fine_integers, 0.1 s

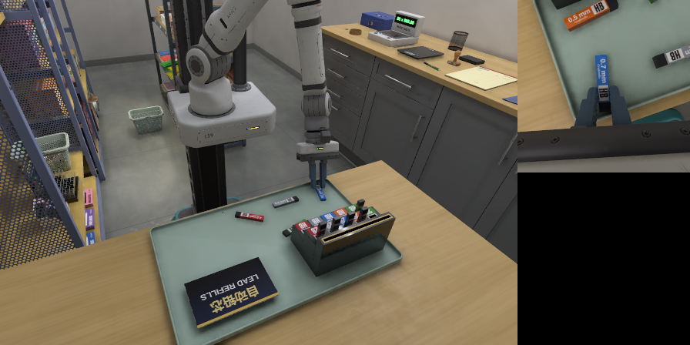R 478 200 882, 44 -9 -89, -21 -98 -1, 15. Base. Camera 1066 -228 1460, -73 30 -61, 36 93 2
47793,20011,88213,30009,-3136,7097,1516,0,0,0

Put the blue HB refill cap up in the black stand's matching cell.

47802,20011,88492,30007,-3133,7113,1216,-1,0,0
